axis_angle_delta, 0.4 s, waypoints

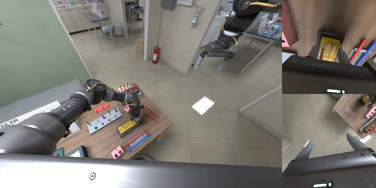R 560 -337 1315, 0 0 -100, 0 100 0, 110. L 448 61 841, 0 1 -100, -79 -61 0, 53. Base. Camera 126 3 1620, 62 3 -78, 4 -100 0

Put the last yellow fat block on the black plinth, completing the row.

right position: 0.0 0.0 0.0
left position: 0.0 0.0 0.0; rotation: 0.61 -0.55 0.56 0.1; gripper: 6.8
base: 0.0 0.0 0.0
